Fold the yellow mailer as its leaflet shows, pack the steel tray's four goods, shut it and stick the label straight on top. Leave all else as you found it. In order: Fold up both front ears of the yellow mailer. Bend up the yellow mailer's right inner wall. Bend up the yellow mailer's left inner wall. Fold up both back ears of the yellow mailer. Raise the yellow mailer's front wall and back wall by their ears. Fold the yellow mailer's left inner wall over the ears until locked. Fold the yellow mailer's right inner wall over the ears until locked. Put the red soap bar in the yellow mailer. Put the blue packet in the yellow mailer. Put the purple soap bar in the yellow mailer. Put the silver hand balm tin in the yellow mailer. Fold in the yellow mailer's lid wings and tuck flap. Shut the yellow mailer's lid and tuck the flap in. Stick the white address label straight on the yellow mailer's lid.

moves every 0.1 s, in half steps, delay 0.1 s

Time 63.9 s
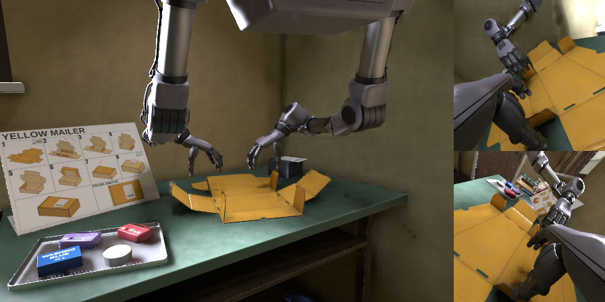C510 R534563513491600498404490475081t515498624i525592626m505597625r485593622l464587610e594514453 L480564507512599505405512473082t515503624i525407626m505404625r485404622l463412609e466509425

R497498433501506496500t500504500i500497500m500495500r500496500 L498496501502502499500t500489500i499511500m500511500r501511500l502509500
R494504434501506496500t500502500i500499500m500499500 L498496501503502501500t500489500i499511500m500511500r501511500l502510500
R487516441501504496500t501516500i499493500m500496500 Lt500489500i499511500m500511500r501511500l501504500
R480530450t500501500i500499500m500498500 L499498498502502499500t500489500i500505500m500511500r501511500l501504500
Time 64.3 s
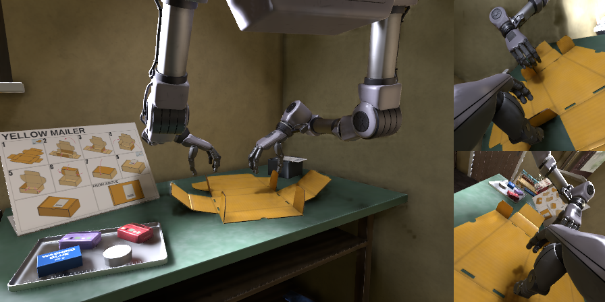C510 R534563499494600499402494479069t515504625i524587625m505589625r486587622l464583611e595517438 L480563507511599506404513474055t515489624i523421625m505418625r486417622l466424609e466509425

R473542459501502497500t500505500i500496500m500497500 L498496501t500490500i500505500m500505500r500505500l501503500
R469548466t499495500i500502500m500499500l500501500 L498496501503502501500t500497500i500503500m500505500r500505500
R466550470499500498500i500502500 Lt500497500r500503500
R469546473499500498500 L500498500502502499500t500495499i500504499r500503500
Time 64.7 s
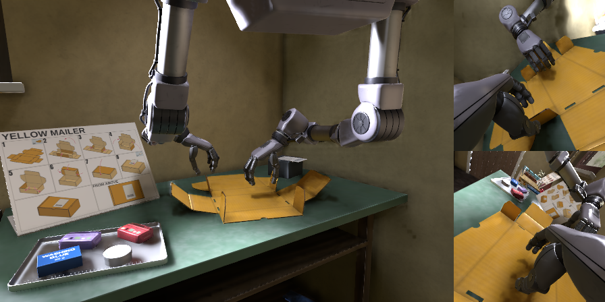C510 R528571489496600500402496481060t515510625i524584626m505586625r486587622l464583611e590518429 L480562507511599507404513475035t515478624i523429626m505428625r487427622l467429610e465510425

R476536479l500502499 L500498500502502499500t500499500i500501500r500501500
R490518489 L500498500t500499500i500501500r500501500
L500498500503502501500i500499500
Rl500501500 Li500499500
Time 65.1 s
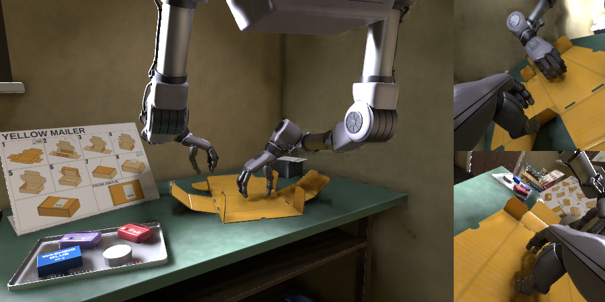C510 R523578485497600499402497481064t515508625i524586626m505586625r486587622l465582611e585518426 L480562507511599508404513477030t515476624i522431625m505430625r487429622l467429610e465510425

R500500500l500501500 L497498499502502499500
Rl499505498 L500496500502502499500
L500496500
Rl500502499 L500498500503502501500
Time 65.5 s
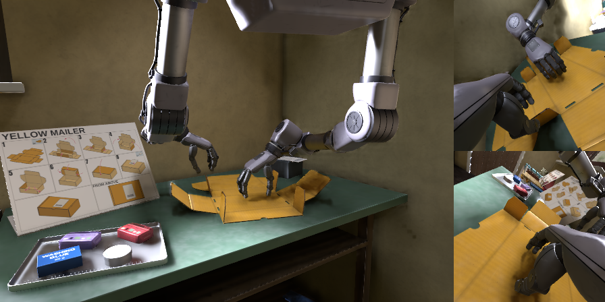C510 R524578485497600499402497481064t515508625i524586626m505586625r486587622l464583611e586518426 L479561507511599510403513478031t515476624i523430625m505430625r487430622l467429610e465510424

Rl500501500 L498498501
Rl500501500 L498498501
L500496500502502499500
Rl500502499
